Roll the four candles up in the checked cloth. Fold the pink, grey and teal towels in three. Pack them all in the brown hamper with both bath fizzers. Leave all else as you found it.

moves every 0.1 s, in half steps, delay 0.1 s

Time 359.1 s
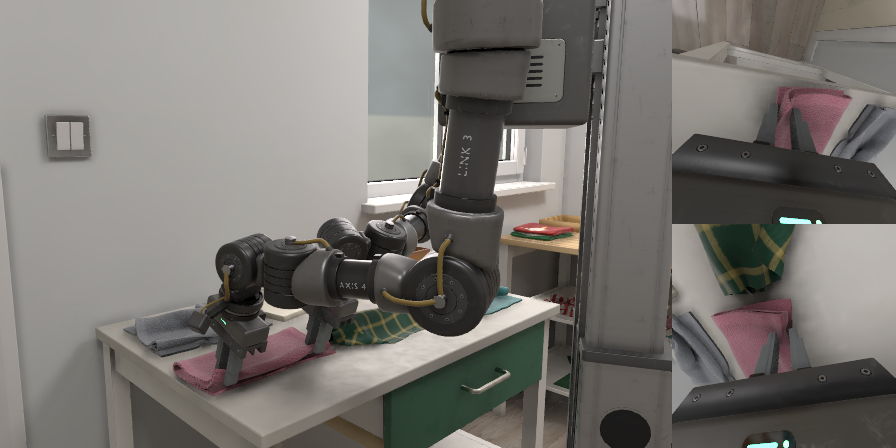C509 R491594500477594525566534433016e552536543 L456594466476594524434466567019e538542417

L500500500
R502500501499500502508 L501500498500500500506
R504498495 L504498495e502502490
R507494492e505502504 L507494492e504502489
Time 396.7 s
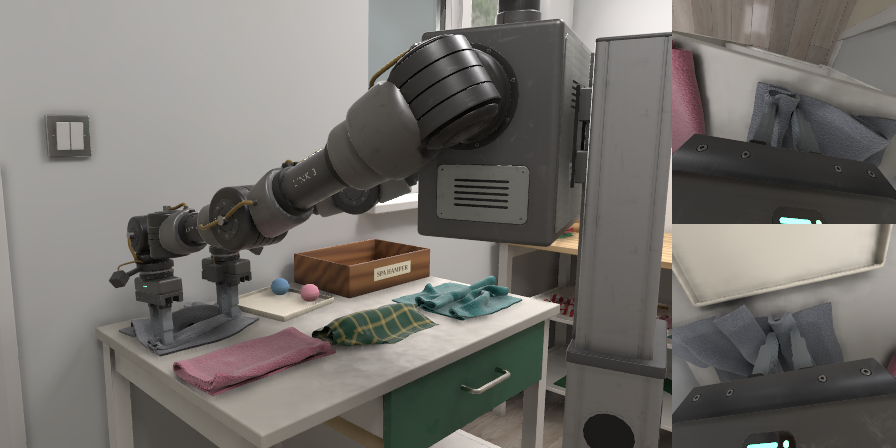C509 R439597555503600497583496445019e512524543 L415597513509599491431512571024e467527468

hold
R499506502
hold
hold
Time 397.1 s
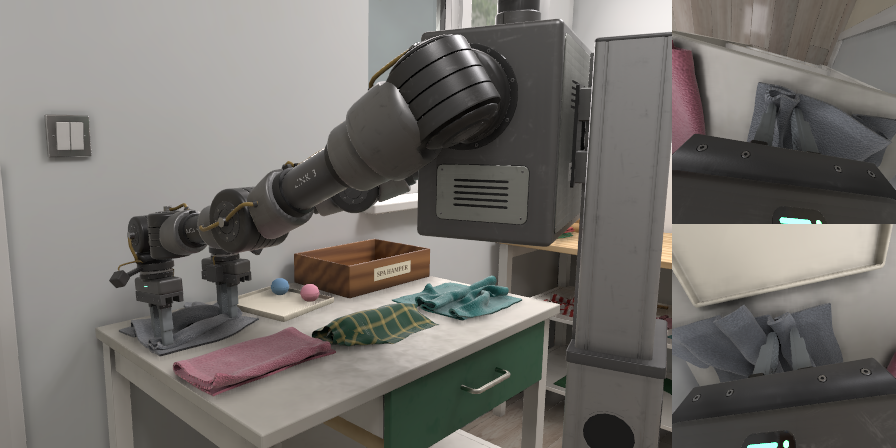C509 R439597556503600497583496445018e511523544 L416597513508599491431512571022e468528467

R497502503503500503497 L496502505507500505497
R497500503 L496498505511500509500
R499502502503500503497 L497498501510500508500
L498500499505500504497
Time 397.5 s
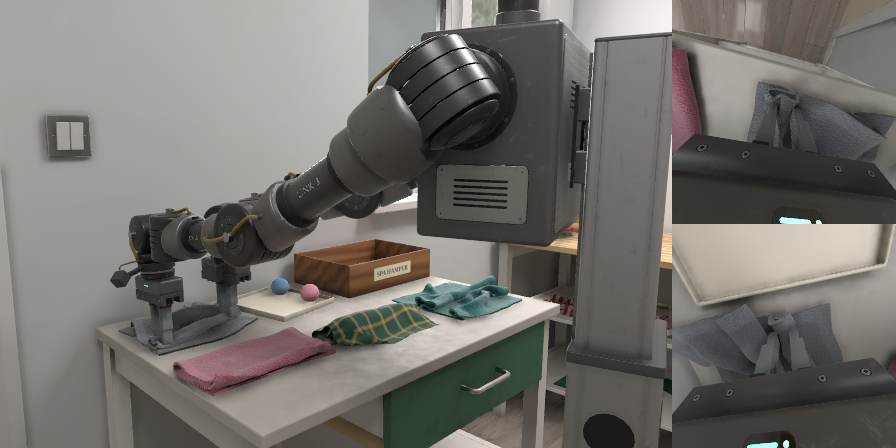C509 R439596556501600499583498445015e513526543 L415596514505600496430506571020e470533465

R499502502500498500497
R499502502 L499502502500500500497
R499502502500500500500
L500502500500500500497
